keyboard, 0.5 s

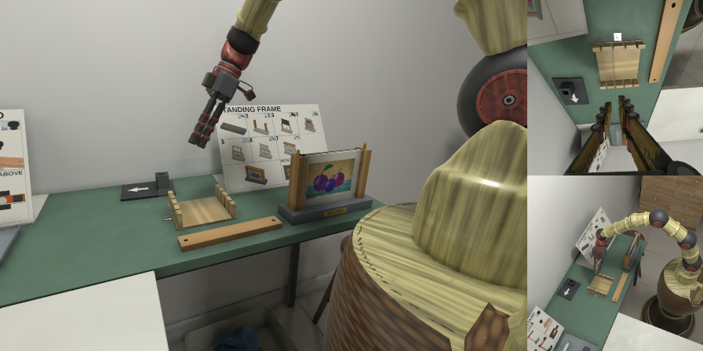R -168 174 744, -41 88 -23, 43 -3 -90, 14. Base. Camera 1163, 1 35 94, 100 -3 0

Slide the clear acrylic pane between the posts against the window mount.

> a1 f13
